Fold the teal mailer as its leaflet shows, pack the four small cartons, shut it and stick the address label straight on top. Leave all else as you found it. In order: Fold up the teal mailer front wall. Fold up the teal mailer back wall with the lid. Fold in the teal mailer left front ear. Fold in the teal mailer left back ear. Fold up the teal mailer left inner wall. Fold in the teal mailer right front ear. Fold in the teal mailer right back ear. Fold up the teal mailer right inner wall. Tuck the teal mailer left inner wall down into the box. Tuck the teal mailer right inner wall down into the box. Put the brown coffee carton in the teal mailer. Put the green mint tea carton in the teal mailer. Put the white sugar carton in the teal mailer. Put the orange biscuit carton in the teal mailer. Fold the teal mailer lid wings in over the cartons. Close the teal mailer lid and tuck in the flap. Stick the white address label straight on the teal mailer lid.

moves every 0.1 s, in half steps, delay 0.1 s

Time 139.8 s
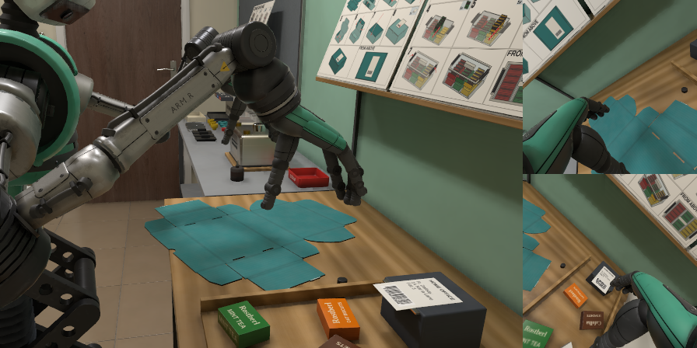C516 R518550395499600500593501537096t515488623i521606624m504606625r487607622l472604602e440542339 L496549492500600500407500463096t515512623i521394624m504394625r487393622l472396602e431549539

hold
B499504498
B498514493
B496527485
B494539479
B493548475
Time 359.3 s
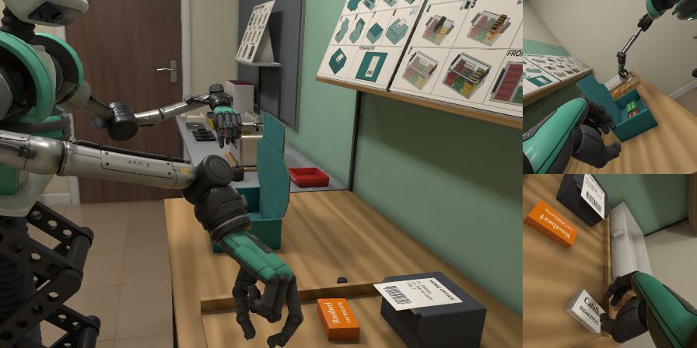C516 R503591381489592464595500470018t516536621i523573625m506565623r490540564l479539557e414522364 L473571582510587451473549583021t515471624i521435625m504435625r487434622l472433609e392560594

R486464605500490502500t498490505i501498501m501500503
R484488617500488500500t498491504e534552518
R484500621500488500500t500501501i500495500m500496500e543562527
R484500621500488500500t500504500i500495500m500495500
R482502621500486502500t500504500i500495500m500495500
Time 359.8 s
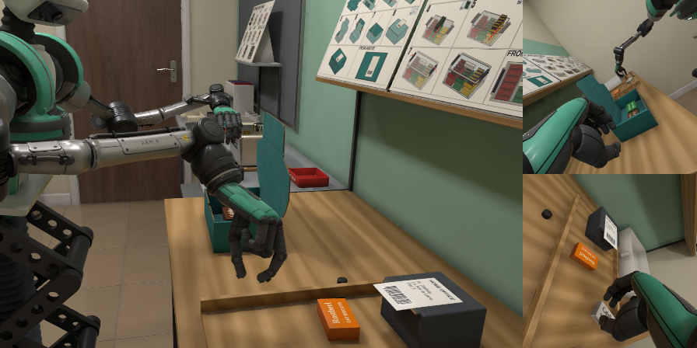C516 R499584409492592463598500479020t515531624i524568625m506564625r490540566l479539559e420531367 L473571582510587452473549583021t515471624i521435625m504435625r487434622l472433609e392560594

R482502621500486502500t500504500i500495500m500495500
R484502621500486500500t500503500i500495500m500495500
R484502621502488500500t500503500i500495500m500495500e556556569
R482502621500488500500t500503500i500495500m500495500e556548575
R482502621500486500500t500504500i500495500m500495500e553542583
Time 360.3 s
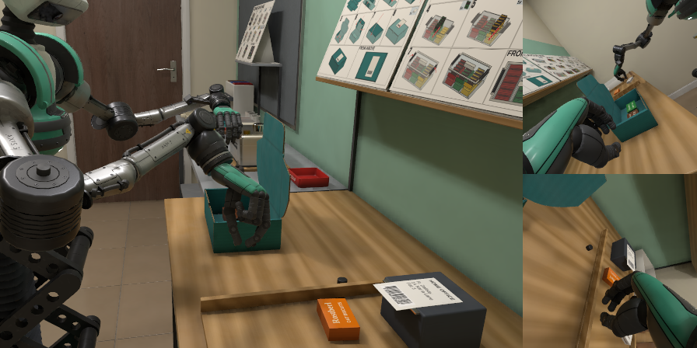C516 R495584440496593462600500491008t515536624i524561625m506556626r490540566l479539559e434548382 L473571582510587452473549583021t515471624i521435625m504435625r487434622l472433609e392560594

R482502621500486500500i500495500m500495500e548538588
R482502621500486500500t500504500i500495500e544532592
R482502619500486500500t500504500i500494500e539526595
R484502619500486500500t500504500i500495500e535518597
R484502619502488500500t500507498i499496499m500496498e531510598
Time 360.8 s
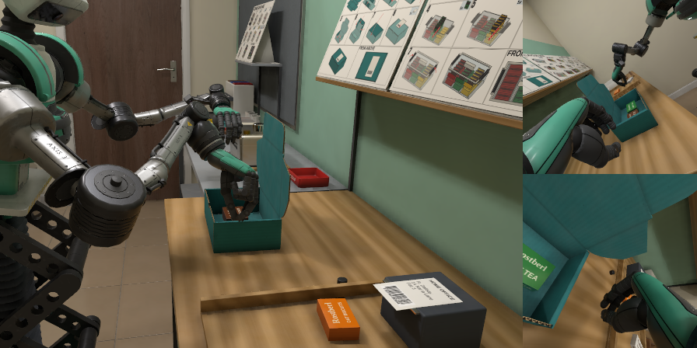C516 R490585468501592462600500502000t515540624i524554626m506551626r490540566l479539559e446557405 L473571582510587452473549583021t515471624i521435625m504435625r487434622l472433609e392560594

R482500621502488500500t501516493i498492496m499492495r500500497l500501498e529498598
R482500621502486500500t501515494l501500497e523494597
R482502619500486500500t500507498i499497499m499496498r500500497l501501497e513494598
R482502619500486500500t500502500i500499500m500499500r500500497l501501498e504496599
R486504619502486498500r500500497l500500498e498492600
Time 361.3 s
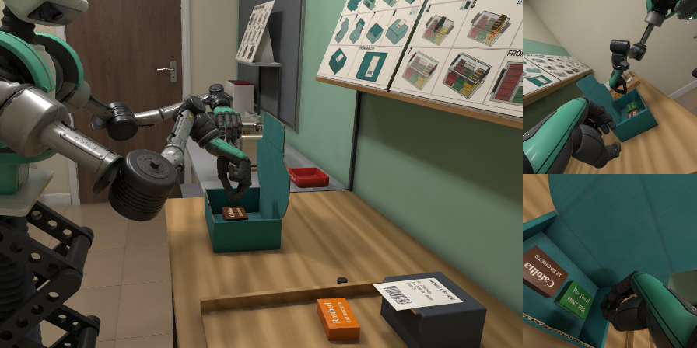C516 R486585502505592462599501514000t515543624i524551625m506550625r490540563l479540556e452558431 L473571582510587452473549583021t515471624i521435625m504435625r487434622l472433609e392560594

R498512619502490498500r500501498l500500498e492488600
R509516608502494498500t500503498l500500499e489484595
R508512567
R503506525502498500500i499498499r499501500
R502500500t500503499
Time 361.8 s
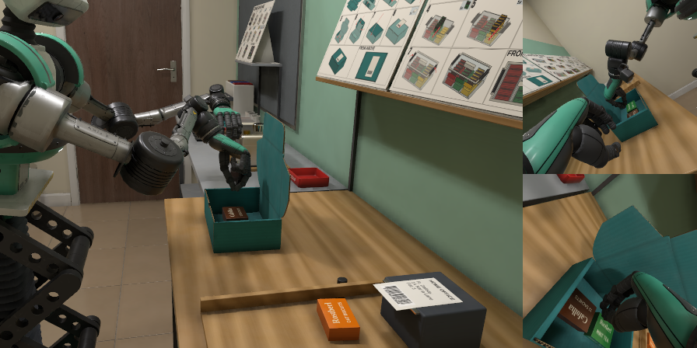C516 R485588527508592462598500520000t516542624i524551625m506550626r491541560l479540554e450555454 L473571582510587451473549583021t515471624i521435625m504435625r487434622l472433609e392560594

hold
R501498490i500499500
R499494454t500494501i501508501m500508501r500500501l500500501
R498490411t499477502i503522502m501524502r500500502l500499503
R501490385500502500500t500469501i500531500m501535501l500499504
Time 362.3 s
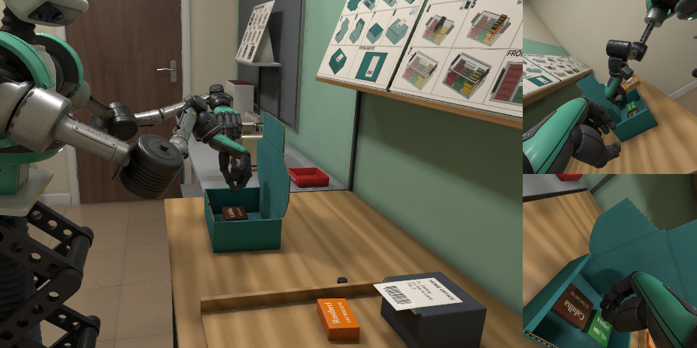C516 R486587521508593463598500521000t516540624i524555626m506553626r490541561l479540555e451555451 L473571582510587451473550583021t515471624i521435625m504435625r487434622l472433609e392560594

R506492380500506500500t500471499i500527499m500525499r500500502l500499504
R512496381500510502500t500483499i498517499m499516498r500500502l500500502e498502395
R514498383498514502500i499507499r500500502l501500501e494496399
R516498383498514500500r500500502e487494402
R514500383498514502500t500499500e481496403
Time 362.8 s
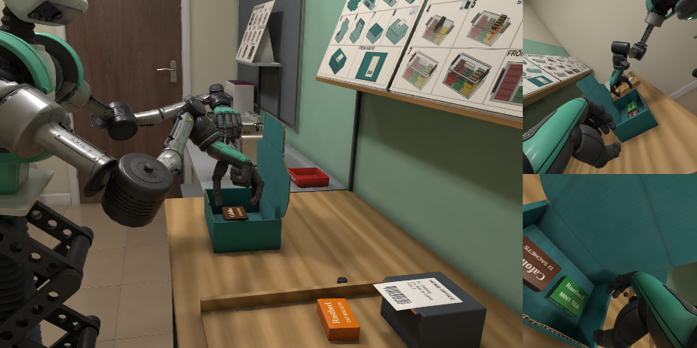C516 R488586491506593463599500514064t515507625i524586625m506586625r490541564l479539559e451558424 L473571582510587451473549583021t515471624i521435625m504435625r487434622l472433609e392560594

R516498381500514502500e475490404
R516498383500516500500r500499501e471484408
R516498385498516500500
R514500385498514502500
R516498385500514500500
